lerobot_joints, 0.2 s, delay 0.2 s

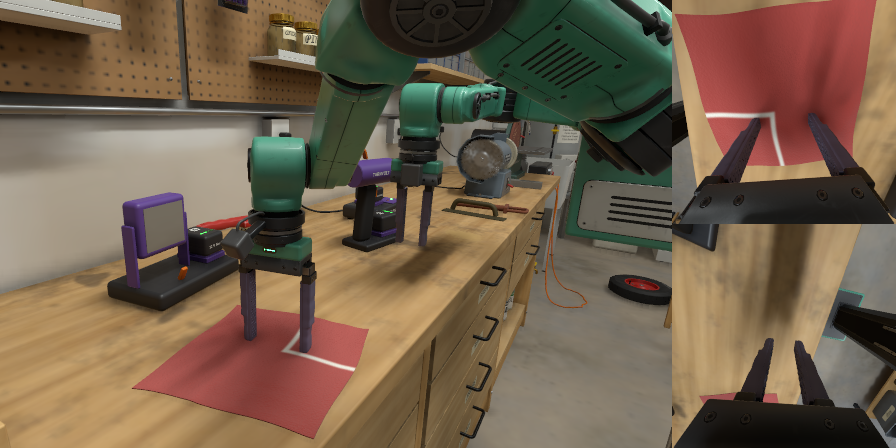R joints 96 30 -94 124 94 -86 -3, 367 -8 993, 0 0 -100, -99 -12 0, 30. L joints -49 125 26 117 99 -56 -29, 429 285 914, 0 1 -100, 97 25 0, 70. Torso joints 796. Camera 103 660 1207, 52 -81 -27, -84 -54 3
{"right_j1.pos": 96.2, "right_j2.pos": 29.9, "right_j3.pos": -94.3, "right_j4.pos": 124.2, "right_j5.pos": 93.7, "right_j6.pos": -85.9, "right_j7.pos": -3.1, "right_grip.pos": 38, "left_j1.pos": -48.6, "left_j2.pos": 124.9, "left_j3.pos": 25.9, "left_j4.pos": 117.3, "left_j5.pos": 99.0, "left_j6.pos": -56.1, "left_j7.pos": -28.9, "left_grip.pos": 88, "t1.pos": 795.7}

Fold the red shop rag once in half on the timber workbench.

{"right_j1.pos": 94.6, "right_j2.pos": 29.9, "right_j3.pos": -95.7, "right_j4.pos": 124.2, "right_j5.pos": 91.6, "right_j6.pos": -85.0, "right_j7.pos": -9.9, "right_grip.pos": 38, "left_j1.pos": -50.1, "left_j2.pos": 125.1, "left_j3.pos": 26.0, "left_j4.pos": 116.5, "left_j5.pos": 98.6, "left_j6.pos": -54.9, "left_j7.pos": -29.5, "left_grip.pos": 88, "t1.pos": 795.4}
